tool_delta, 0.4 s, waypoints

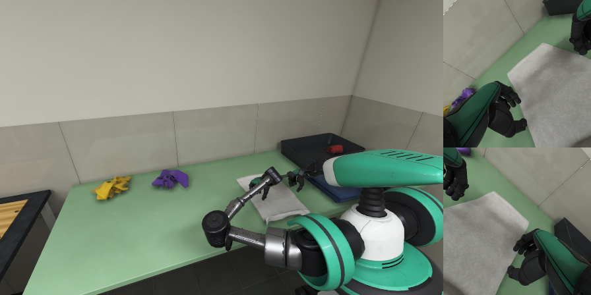R 406 694 911, -2 100 2, -41 -2 91, 34, tips 15 23 124, 21 71 126, 4 71 125, -13 72 122, -28 74 109. L 209 692 844, -1 100 3, 27 3 -96, 34, tips 15 -22 125, 21 -71 125, 4 -71 125, -13 -72 122, -28 -74 109. Base. Camera 774, 0 45 89, 100 -1 0

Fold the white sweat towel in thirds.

R494543504500500500486t501512498i500492498m500496499r500497500l500498500 L500457504500500500484t500486498i500508499m500503500r500502500l500503500 B500500500
